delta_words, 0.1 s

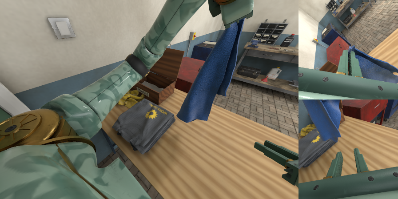R 369 318 148, -14 46 88, 99 1 15, 28. L 248 -3 369, 70 36 62, 16 77 -62, 4. Base. Head 42 40. Camera 1391, 0 64 77, 100 0 0

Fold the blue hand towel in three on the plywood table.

R left 8 up 4 away 17 tipaway 4 cw 2 tipleft 1 open 3 L right 17 down 22 near 17 tipnear 3 cw 1 tipleft 2 close 2 B500500500
